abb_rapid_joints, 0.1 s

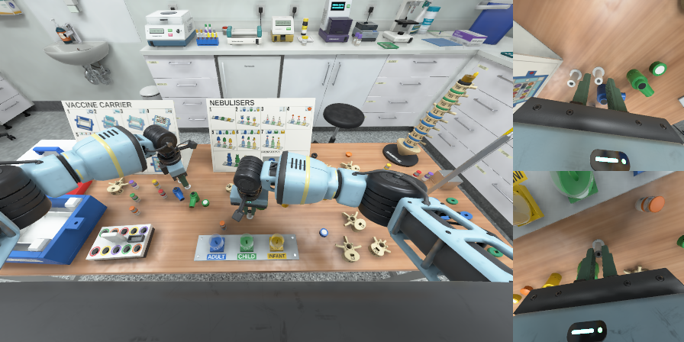R joints 88 9 -88 88 66 -85 84, 442 24 43, 0 3 -100, 10 99 3, 13. L joints 95 39 -90 74 -100 76 -23, 572 287 49, 0 -1 -100, -86 -52 1, 29. Torso joints 444. Base. Head 0 50. Camera 169 0 592, 64 0 -77, 0 -100 0
T_ROB_R: MoveAbsJ [87.6,9.3,-88.3,87.5,66.1,-85.2,84.5], vmax, fine, tool0;
T_ROB_R: g_MoveTo 13.3;
T_ROB_L: MoveAbsJ [94.7,39.4,-89.8,74.3,-99.7,75.5,-22.9], vmax, fine, tool0;
T_ROB_L: g_MoveTo 28.9;
Set_torso [444.1];
Set_base [0.0,0.0,0.0];
Set_head [0.0,50.3];

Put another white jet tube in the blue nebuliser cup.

T_ROB_R: g_MoveTo 9.5;
T_ROB_L: MoveAbsJ [94.2,39.2,-89.9,73.8,-100.0,75.0,-23.1], vmax, fine, tool0;
